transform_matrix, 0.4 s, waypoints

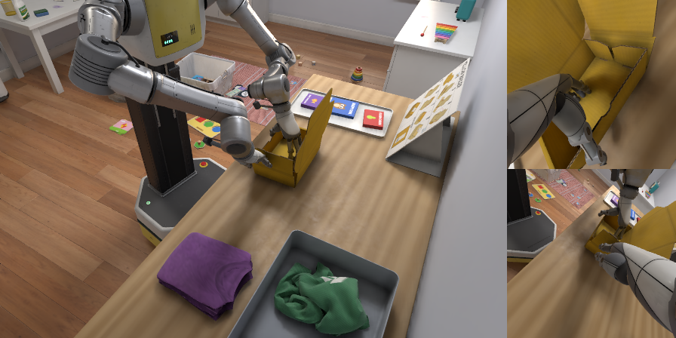R 609 -200 870, 5 -20 -98, -21 96 -21, 38, tips 30 105 101, 29 152 109, 5 166 109, -19 154 109. L 537 85 788, -21 4 -98, -96 19 21, 104, tips 8 19 128, 25 -115 133, 6 -115 131, -12 -113 131. Base. Camera 1130 -756 1633, -48 55 -68, 75 66 0
right matrix: -0.977 -0.207 0.046 0.609 -0.212 0.956 -0.204 -0.200 -0.002 -0.209 -0.978 0.870; gripper: 0.038; thumb: 0.030 0.105 0.101; index: 0.029 0.152 0.109; middle: 0.005 0.166 0.109; ring: -0.019 0.154 0.109
left matrix: -0.197 -0.958 -0.210 0.537 -0.980 0.193 0.040 0.085 0.002 0.214 -0.977 0.788; gripper: 0.104; thumb: 0.008 0.019 0.128; index: 0.025 -0.115 0.133; middle: 0.006 -0.115 0.131; ring: -0.012 -0.113 0.131
base: 0.000 0.000 0.000

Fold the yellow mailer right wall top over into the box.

right matrix: -0.977 -0.213 0.024 0.591 -0.215 0.967 -0.135 -0.151 0.005 -0.137 -0.991 0.866; gripper: 0.039; thumb: 0.031 0.105 0.101; index: 0.028 0.154 0.105; middle: 0.005 0.167 0.107; ring: -0.019 0.157 0.104
left matrix: -0.193 -0.944 -0.269 0.534 -0.981 0.186 0.052 0.088 0.001 0.273 -0.962 0.777; thumb: 0.007 0.018 0.128; index: 0.024 -0.117 0.133; middle: 0.006 -0.118 0.133; ring: -0.011 -0.113 0.131
base: 0.000 0.000 -0.001
